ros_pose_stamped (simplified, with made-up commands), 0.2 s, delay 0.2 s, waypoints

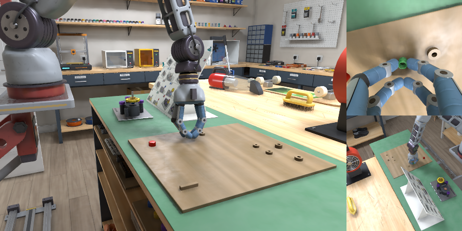R 634 -252 29, -4 -20 -98, 98 -18 -1, 11, tips 18 -15 146, 18 11 146, -18 5 146, -18 -8 146. Base. Camera 287 -894 289, 40 88 -27, 91 -41 0
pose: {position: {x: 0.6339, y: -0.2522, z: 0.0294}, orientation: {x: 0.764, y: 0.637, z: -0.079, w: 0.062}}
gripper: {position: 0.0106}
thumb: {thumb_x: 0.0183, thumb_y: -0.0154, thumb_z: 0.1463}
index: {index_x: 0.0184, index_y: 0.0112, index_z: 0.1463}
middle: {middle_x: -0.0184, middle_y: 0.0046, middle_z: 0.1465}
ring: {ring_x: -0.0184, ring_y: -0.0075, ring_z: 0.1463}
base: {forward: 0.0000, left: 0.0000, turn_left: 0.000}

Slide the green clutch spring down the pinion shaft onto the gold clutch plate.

pose: {position: {x: 0.6340, y: -0.2522, z: 0.0401}, orientation: {x: 0.764, y: 0.637, z: -0.079, w: 0.062}}
gripper: {position: 0.0000}
thumb: {thumb_x: 0.0183, thumb_y: -0.0108, thumb_z: 0.1445}
index: {index_x: 0.0184, index_y: 0.0053, index_z: 0.1441}
middle: {middle_x: -0.0184, middle_y: -0.0024, middle_z: 0.1433}
ring: {ring_x: -0.0184, ring_y: -0.0009, ring_z: 0.1437}
base: {forward: 0.0000, left: 0.0005, turn_left: 0.000}
